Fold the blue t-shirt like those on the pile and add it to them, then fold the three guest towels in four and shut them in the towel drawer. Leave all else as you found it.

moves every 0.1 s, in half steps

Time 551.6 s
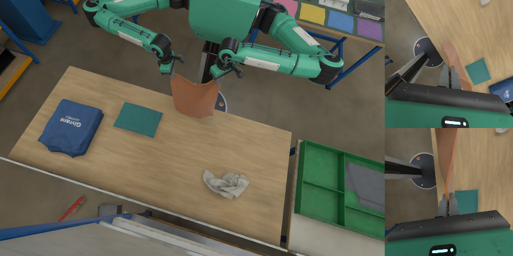C568 R490718406523597498486501401003e399672455 L547704391500600500419500442003e638644374

R482470513502510522500 L498512508499466502500
R482470513502510522500 L498512508499468502500
R484470512503508520500 L498510508500470500500
R487472511502508517500 L498508508500472500500
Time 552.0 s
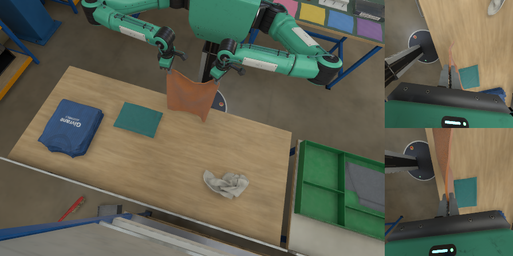C568 R486712408507600499479500402003e401666452 L546707392500600500435500424003e637644373

R490476510502506513500 L498506508500476500500
R493484508501506510500 L501504507500482500500
R498490504502504505500 L502502505
hold
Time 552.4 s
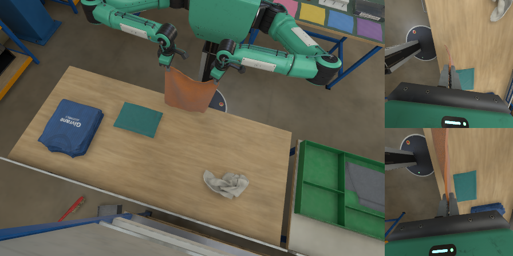C568 R484708409500600500475500403003e402663450 L545708393500600500446500416003e636644373

hold
hold
hold
R503498504
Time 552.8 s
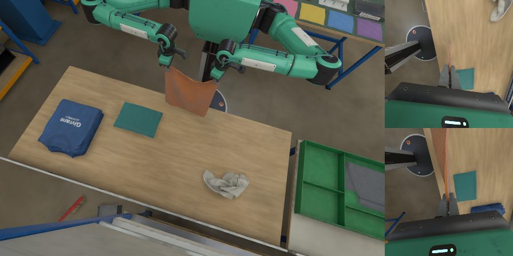C568 R484708409500600500475500403003e402663450 L545708393500600500446500416003e636644373

hold
hold
R504500502
hold
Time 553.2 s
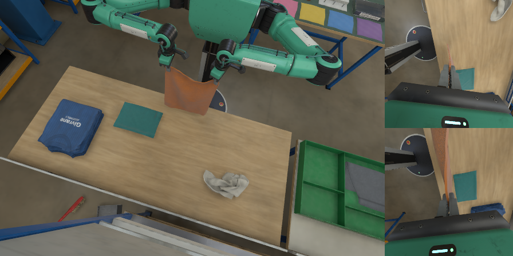C568 R484708409500600500475500403003e402663450 L545708393500600500446500416003e636644373

R503498504
hold
hold
hold
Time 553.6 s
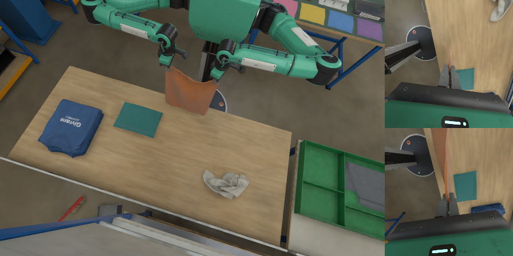C568 R484708409500600500475500403003e402663450 L545708393500600500446500416003e636644373

hold
hold
hold
hold
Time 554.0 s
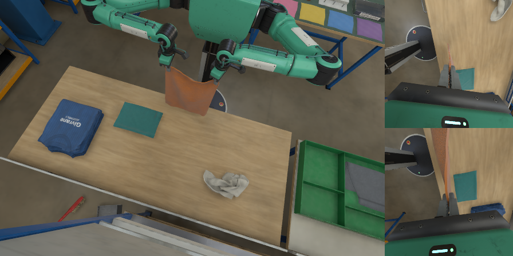C568 R484708409500600500475500403003e402663450 L545708393500600500446500416003e636644373

hold
hold
hold
hold
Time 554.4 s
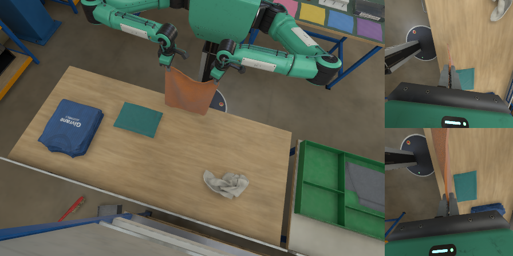C568 R484708409500600500475500403003e402663450 L545708393500600500446500416003e636644373

hold
hold
hold
hold
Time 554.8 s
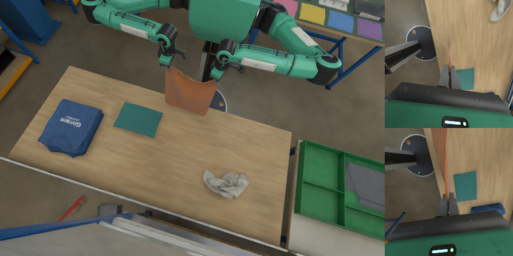C568 R484708409500600500475500403003e402663450 L545708393500600500446500416003e636644373

hold
hold
hold
hold
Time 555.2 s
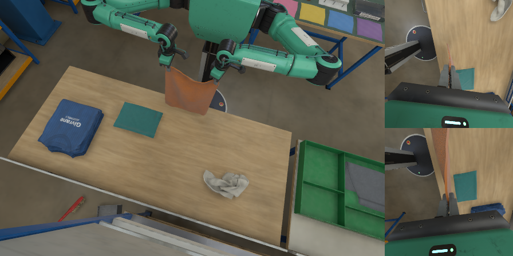C568 R484708409500600500475500403003e402663450 L545708393500600500446500416003e636644373

hold
hold
hold
hold
